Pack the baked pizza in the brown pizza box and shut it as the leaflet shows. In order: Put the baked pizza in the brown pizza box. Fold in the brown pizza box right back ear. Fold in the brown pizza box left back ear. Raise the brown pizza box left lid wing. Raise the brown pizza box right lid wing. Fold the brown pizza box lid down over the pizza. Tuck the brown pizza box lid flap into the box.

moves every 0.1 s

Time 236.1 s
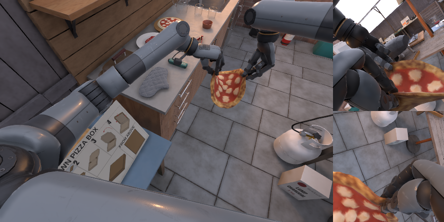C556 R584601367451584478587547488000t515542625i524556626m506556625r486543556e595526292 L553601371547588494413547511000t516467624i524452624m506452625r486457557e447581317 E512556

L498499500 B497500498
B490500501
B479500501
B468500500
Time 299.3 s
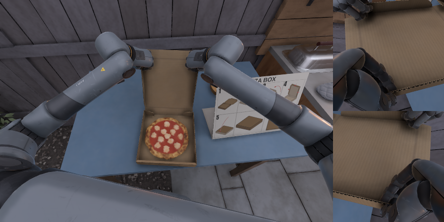C556 R536605380532580551411507544000t515537622i524550621m506554622r486543556e600580279 L475605383476579556405492471000t516462622i524449622m506444623r486457557e404590290 E512556

R495500515 L500499514
R496499509 L501499509
R497499503 L502499503
hold
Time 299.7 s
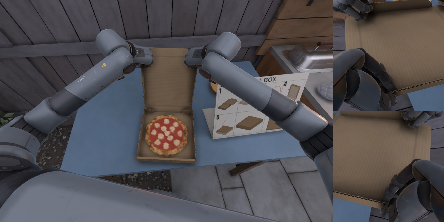C556 R536605383532580551411507544000t515537622i524550621m506554622r486543556e598579281 L474605386477579556405492471000t516462622i524449622m506444622r486457557e405589292 E512556

hold
R497503496505499499500 L503503496505499499500
R497507494509498499500m500490494 L504507493509498499500
R496507491511497499500 L504506490511498499500
